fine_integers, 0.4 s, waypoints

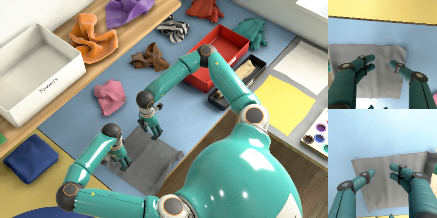R 464 -57 63, -2 0 -100, -100 -2 2, 32, tips 0 -25 146, 12 24 146, -12 24 147. L 464 133 64, -1 0 -100, 100 2 -1, 32, tips 0 25 146, 12 -24 147, -12 -24 147. Base. Camera -251 590 1614, 40 -41 -82, -75 -65 -4
46432,-5650,6303,22276,-21931,-288,3226,0,-2525,14578,1151,2411,14649,-1152,2411,14656,46398,13333,6399,-21909,-22443,35,3207,0,2505,14557,1152,-2432,14696,-1151,-2392,14664,0,0,0

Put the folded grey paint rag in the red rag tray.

46335,-5626,2383,22805,-21366,-276,3196,0,-2536,14575,1151,2346,14638,-1152,2345,14645,45114,14129,2248,-21368,-23013,188,3210,0,2516,14555,1151,-2358,14685,-1152,-2405,14658,-10,8,-4
